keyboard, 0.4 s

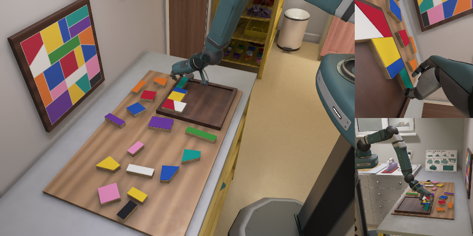R 21 693 1025, 4 88 47, -97 -7 23, 24, tips 15 20 124, 15 74 125, 7 43 74. Base. Camera 746, 0 66 75, 100 0 0

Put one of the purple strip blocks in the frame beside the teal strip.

> a50 r19 s45 k2 q6 z9 thumb 0 -6 0 index 0 6 0
